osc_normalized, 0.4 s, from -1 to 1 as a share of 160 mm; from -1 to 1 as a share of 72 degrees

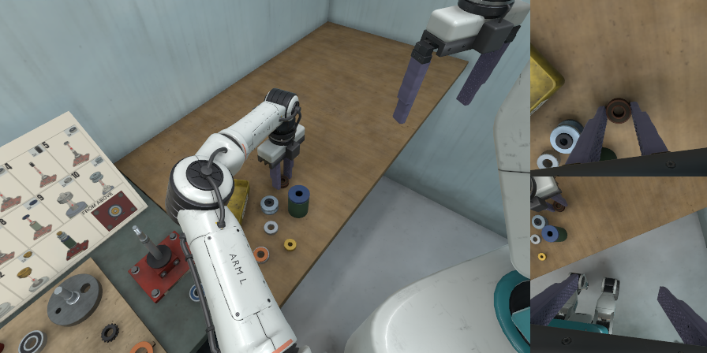R 409 -161 316, 0 0 -100, 0 -100 0, 128. L 568 78 18, 0 0 -100, 50 -87 0, 39. Base. Camera 95 249 658, 61 -16 -78, -31 -95 -6

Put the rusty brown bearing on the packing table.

[0.000, 0.000, 0.000, 0.000, 0.000, 0.000, -1.00, 0.000, 0.000, 0.000, 0.000, 0.000, 0.000, 0.09, 0.000, 0.000, 0.000]
